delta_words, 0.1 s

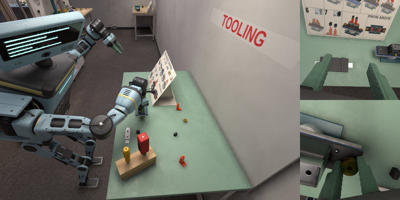R -50 658 646, 1 100 -1, 56 -1 -83, 25. L -208 404 992, 65 76 -5, -8 0 -100, 58. Base. Camera 1590, 1 66 75, 100 -1 0

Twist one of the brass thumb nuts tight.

R left 1 up 1 away 1 cw 12 close 8 L right 0 B500500500
